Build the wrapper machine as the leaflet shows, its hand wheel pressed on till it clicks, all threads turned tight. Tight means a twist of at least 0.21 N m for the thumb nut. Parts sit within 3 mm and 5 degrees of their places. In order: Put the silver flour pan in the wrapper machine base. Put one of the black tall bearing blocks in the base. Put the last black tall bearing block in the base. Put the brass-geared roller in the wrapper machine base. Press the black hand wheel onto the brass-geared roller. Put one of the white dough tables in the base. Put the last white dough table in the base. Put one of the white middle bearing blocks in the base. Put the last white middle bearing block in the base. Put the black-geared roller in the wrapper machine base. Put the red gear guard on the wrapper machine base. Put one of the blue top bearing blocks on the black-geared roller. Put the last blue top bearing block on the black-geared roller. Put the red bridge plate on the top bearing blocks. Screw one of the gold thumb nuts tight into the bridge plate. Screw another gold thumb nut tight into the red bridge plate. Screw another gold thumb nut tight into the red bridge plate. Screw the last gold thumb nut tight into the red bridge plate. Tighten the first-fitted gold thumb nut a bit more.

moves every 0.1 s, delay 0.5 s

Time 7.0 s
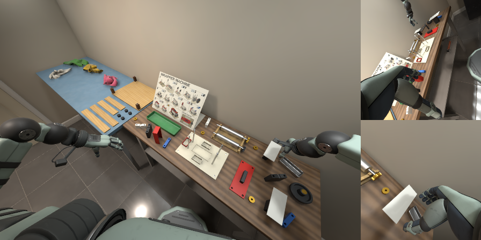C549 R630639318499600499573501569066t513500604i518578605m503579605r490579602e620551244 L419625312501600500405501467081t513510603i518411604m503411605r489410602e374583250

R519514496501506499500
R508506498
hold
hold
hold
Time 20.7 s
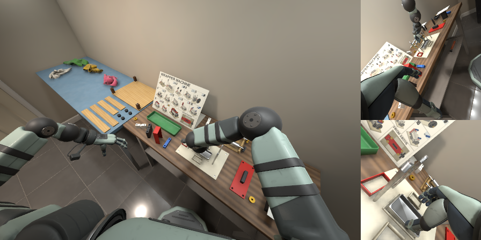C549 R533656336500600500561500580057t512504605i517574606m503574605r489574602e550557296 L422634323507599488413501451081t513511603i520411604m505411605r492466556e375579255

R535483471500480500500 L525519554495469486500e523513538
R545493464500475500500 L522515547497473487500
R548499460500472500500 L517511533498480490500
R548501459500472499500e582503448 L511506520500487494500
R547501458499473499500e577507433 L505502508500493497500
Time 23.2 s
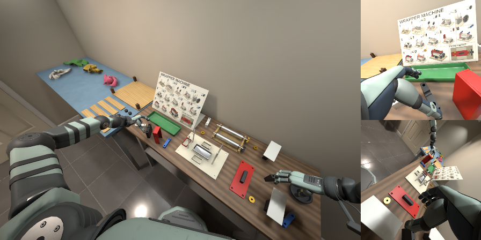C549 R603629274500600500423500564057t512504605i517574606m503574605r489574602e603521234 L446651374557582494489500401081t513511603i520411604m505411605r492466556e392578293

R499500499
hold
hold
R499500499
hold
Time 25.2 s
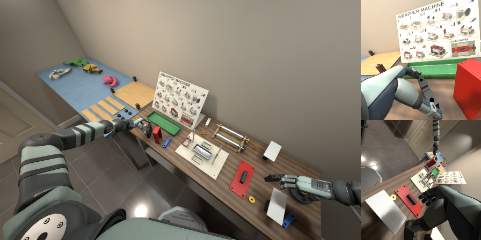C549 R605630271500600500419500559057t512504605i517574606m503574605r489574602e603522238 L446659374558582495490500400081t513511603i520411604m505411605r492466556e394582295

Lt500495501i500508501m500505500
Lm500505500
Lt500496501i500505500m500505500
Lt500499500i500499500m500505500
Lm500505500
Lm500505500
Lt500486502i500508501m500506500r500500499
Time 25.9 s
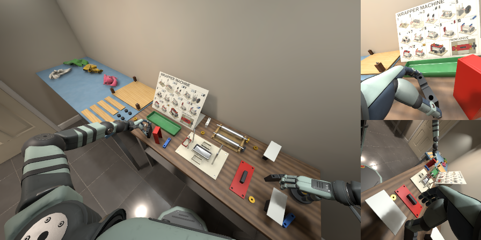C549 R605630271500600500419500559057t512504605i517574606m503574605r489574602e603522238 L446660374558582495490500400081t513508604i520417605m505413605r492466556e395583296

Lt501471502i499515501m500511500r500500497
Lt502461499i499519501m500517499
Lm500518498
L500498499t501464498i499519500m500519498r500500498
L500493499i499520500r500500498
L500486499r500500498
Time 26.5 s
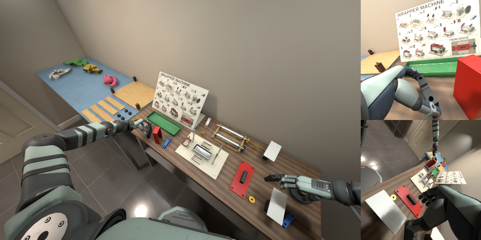C549 R605630271500600500419500559057t512504605i517574606m503574605r489574602e603522238 L446660374558582495490501400074t513505604i520419605m505420605r492466555e395583296

L500475499
L499463499t502464498r500500498
L500456499
L500452499
L501450499500501500500t503464498r500499498
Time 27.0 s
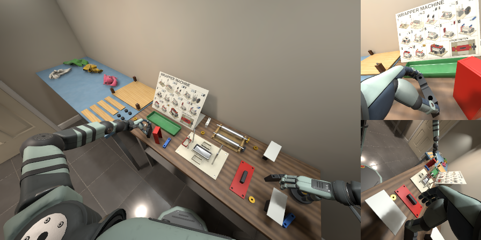C549 R605630271500600500419500559057t512504605i517574606m503574605r489574602e603522238 L447659374558582495490500400070t512502605i520420605m506419605r492466551e394583295

R500500499 L503453497
L511459494500502500500e496490495
L523470488500504500500
L536480483500505500500r500499499
L546487479500507500500
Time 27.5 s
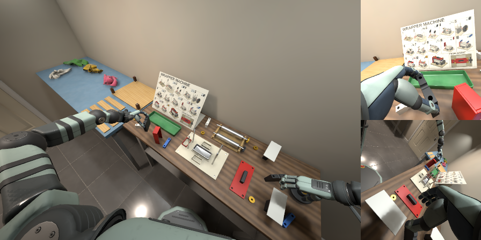C549 R605630271500600500419500559057t512504605i517574606m503574605r489574602e603522238 L446638374558582495490501400070t512502605i520420605m506419605r492466549e390574291

L551493476500508500500
L553495475500508500500
L554495474500508500500
L552495475500508500500
L552495475500508500500e520498520
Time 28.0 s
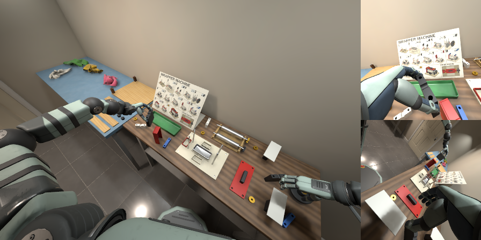C549 R605630271500600500419500559057t512504605i517574606m503574605r489574602e603522239 L455622369557582492485501401070t513502605i520420605m506419605r492465547e389568289

L552495475500508500500e523497521
L552495475500508499500
L552494475500508499500
L552494475500508500500
L552494475501508500500
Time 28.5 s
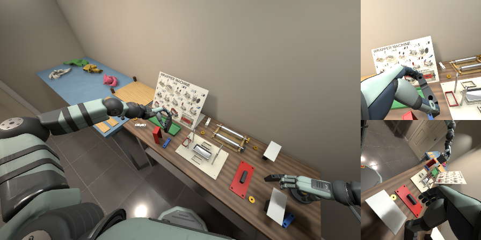C549 R605630271500600500419500559057t512504605i517574606m503574605r489574602e603522238 L483620356555582484471500404070t513502605i520420605m506419605r492464547e395565297

L553495475501508500500e542496520
L551495475500508500500e542497517
L551495475500508500500e546498515
L550495475500508500500
L544499478500507500500
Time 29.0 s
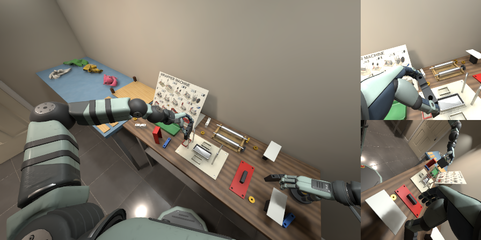C549 R605630271500600500419500559057t512504605i517574606m503574605r489574602e603522238 L514617341551582475456500410070t513502605i520420605m506419605r492464547e410562308

L537503482501505499500
L524507488501503499500
L510509493500502500500
L502507497
hold
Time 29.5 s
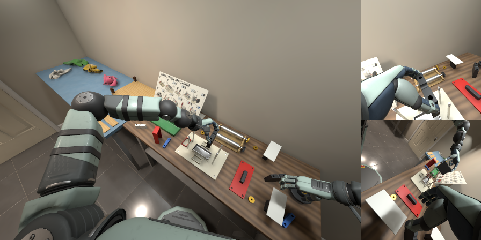C549 R605630271500600500419500559057t512504605i517574606m503574605r489574602e602522238 L541615327547582468443500418070t513502605i520420605m506419605r492464547e433559316

hold
hold
hold
hold
hold
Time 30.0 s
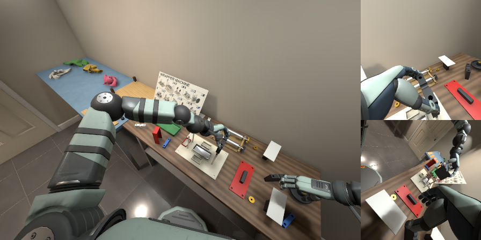C549 R605630271500600500419500559057t512504605i517574606m503574605r489574602e602521238 L550619323545582466439500421070t513502605i520420605m506419605r492464547e445561317

hold
hold
hold
L497499499
hold
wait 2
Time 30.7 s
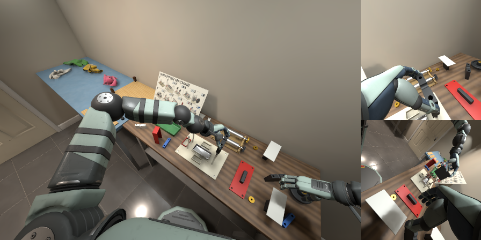C549 R605630271500600500419500559057t512504605i517574606m503574605r489574602e602522238 L550619323545582466439500420070t513502605i520420605m506419605r492464547e445561318

hold
L498501498
L498504497500499500500
L497507497
L498507497
L498506498
L499503499
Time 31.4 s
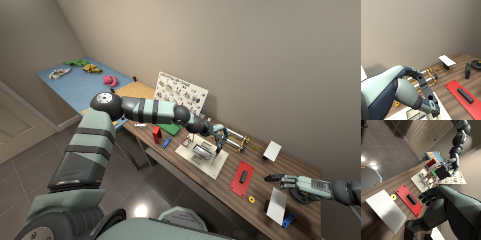C549 R605630271500600500419500559057t512504605i517574606m503574605r489574602e602522238 L550619323545582466439500420070t513502605i520420605m506419605r492464547e445561317

L499502499t503465498i498521500m499520498
hold
hold
hold
L498500499
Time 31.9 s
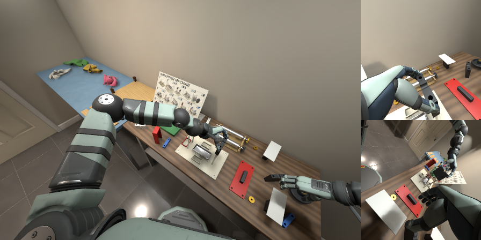C549 R605630271500600500419500559057t512504605i517574606m503574605r489574602e602522238 L549622322546582466440500420070t513502605i520419605m506419605r492464547e445563318

L498502499
L499505499
L500507499t501466498
L500507499
L499506499
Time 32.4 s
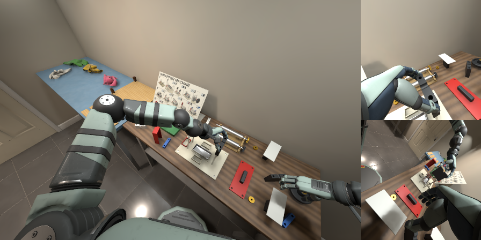C549 R605630271500600500419500559057t512504605i517574606m503574605r489574602e602522238 L550623322546582466440500420070t514502605i519419605m505419605r492464547e445563318

hold
L499503499t499465498m500519498
Le500503500
L499498499501500500500
L498498499
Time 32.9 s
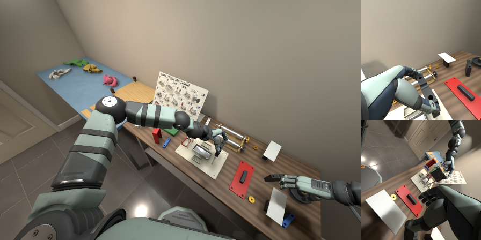C549 R605630271500600500419500559057t512504605i517574606m503574605r489574602e602522238 L550626322546582466440501420070t515503605i519420605m505420605r492464547e446565318

hold
hold
L499501499
L499504499
L499511499
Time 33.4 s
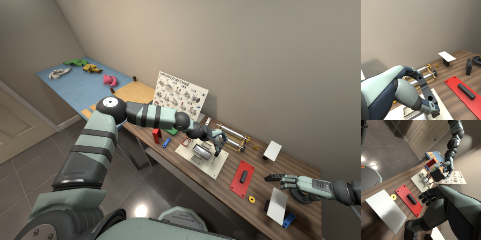C549 R605629271500600500419500559057t512504605i517574606m503574605r489574602e602521238 L550627322545583467440501420070t512503605i519420605m505420605r492464547e446565318

L499517499
L498522499
Re502501501 L498524499e503520501
L499525499
L499525499
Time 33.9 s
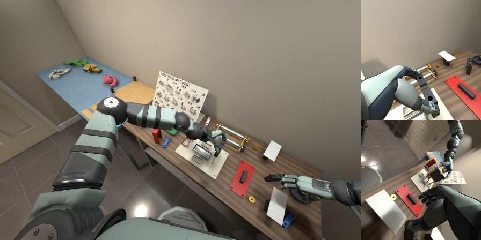C549 R605629271500600500419500559057t512504605i517574606m503574605r489574602e602521238 L550629322545583467440501420070t512503605i519420605m505420605r492464547e446566318

L499525498
L499525499
L498524499
L499521499
L499518499
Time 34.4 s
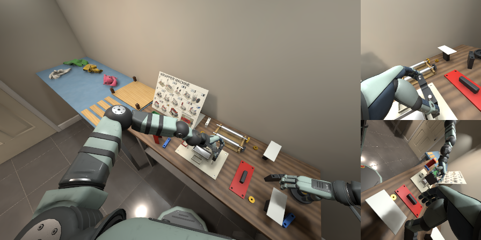C549 R605630271500600500419500559057t512504605i517574606m503574605r489574602e602521238 L550642322545583467440501420070t512503605i519420605m505420605r492464547e447575319

L499514498
L498509498
L499504499
hold
hold
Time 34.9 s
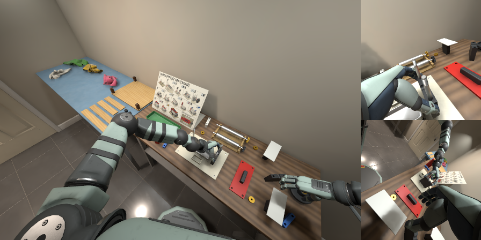C549 R605630271500600500419500559057t512504605i517574606m503574605r489574602e602521238 L550655322546583467440501420070t512503605i519420605m505420605r492464547e449583318

hold
Lt501482501i500510501m500510500
Lt499500500i500500501m500501500
Lt500501500i500499500m500499500
hold
Lt500500501i499500500m500499500
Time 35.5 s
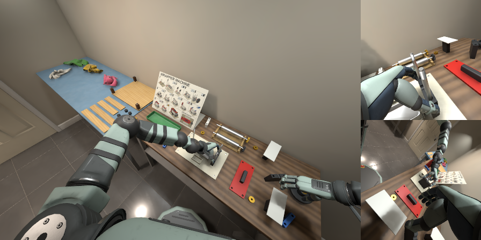C549 R605630271500600500419500559057t512504605i517574606m503574605r489574602e602522239 L551657323546582467440501420070t512503605i520420605m505420605r492464547e450585318

Li500499500m500499500
Lt500502500i500495500m500495500
Lt500503499i500495499m500493500r500501504
Li500495499m500495500
Li500498499m500498500r500501504
Lr500501505
Li500499500
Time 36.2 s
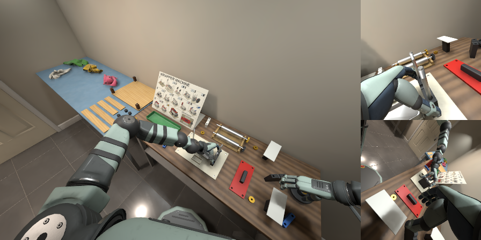C549 R605630271500600500419500559057t512504605i517574606m503574605r489574602e602521238 L550658322546583467440501420078t513508604i520417605m505417605r492464547e450586318

Lr500500503
hold
Lt500499501i500501500r500500501
Ri500501500
Rt500497500i501504500m501503500r501494499
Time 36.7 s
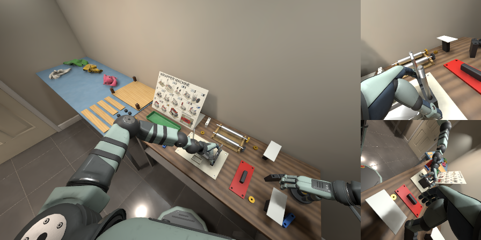C549 R605630271500600500419500559057t512504605i517574606m503574605r489574602e602521238 L550658322545583467440501420081t513511603i520412605m505411605r492465551e450586317

Rt501491500i502510500m501508500r501480492 Lt500498501
Rt501487499i502512499m502513500r502464474
Rt500488499i501509499m502513500r502467463
Ri501506499r502482464
Rt500497499
